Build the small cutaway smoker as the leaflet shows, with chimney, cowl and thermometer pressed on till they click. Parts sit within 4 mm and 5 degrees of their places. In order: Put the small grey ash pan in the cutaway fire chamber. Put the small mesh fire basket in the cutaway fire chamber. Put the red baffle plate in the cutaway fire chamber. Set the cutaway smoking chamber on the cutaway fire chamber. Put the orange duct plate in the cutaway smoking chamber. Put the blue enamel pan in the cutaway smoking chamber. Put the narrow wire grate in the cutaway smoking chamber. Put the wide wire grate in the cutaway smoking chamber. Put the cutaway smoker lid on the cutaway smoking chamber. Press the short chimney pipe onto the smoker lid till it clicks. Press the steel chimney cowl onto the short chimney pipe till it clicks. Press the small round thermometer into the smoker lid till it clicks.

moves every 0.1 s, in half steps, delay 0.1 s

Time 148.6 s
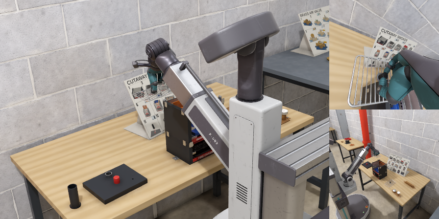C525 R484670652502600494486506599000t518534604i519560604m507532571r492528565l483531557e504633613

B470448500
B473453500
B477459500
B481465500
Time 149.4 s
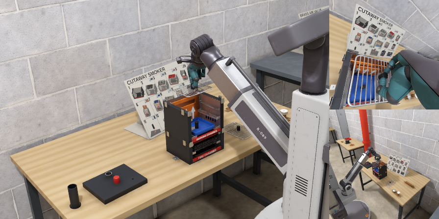C525 R522670657501600494486506599000t518534604i519560604m507532571r492528565l483531557e542633618

hold
hold
hold
hold
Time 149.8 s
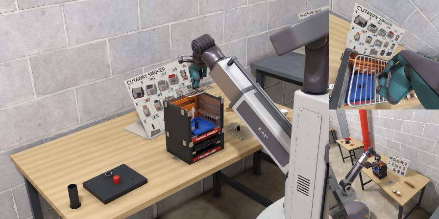C525 R523670657502600494486506599000t518534604i519560604m507532571r492528565l483531557e543633618

R503522503
R506544505501500501500
R507554507503500503500t499505496m500500499r500501498l501500500
R507554504
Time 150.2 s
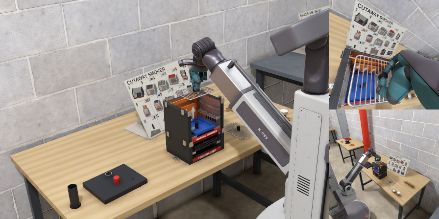C525 R523674658501600495486506599000t518534604i519560604m507532571r492528565l483531557e544637618

R504552504
R502552504
R500548503
R499540501
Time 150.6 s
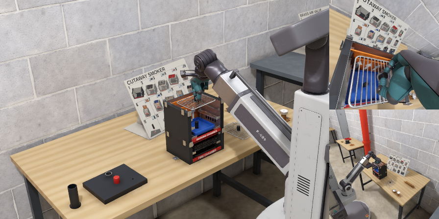C525 R524686658501600495486505599000t517534604i519560604m507532570r492529564l483531557e546647617

R500522500
R501508501
R500500503
hold
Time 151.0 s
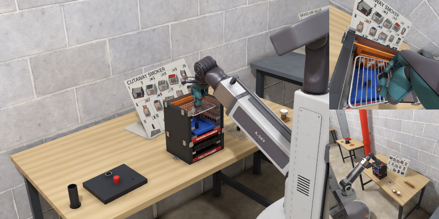C525 R524691658501600496486505599000t517534604i519560604m507532570r492529564l483531557e546652617

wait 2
R500502503501502499500
R500506503504502496500
R500510503508502491500
R500512503509502490500
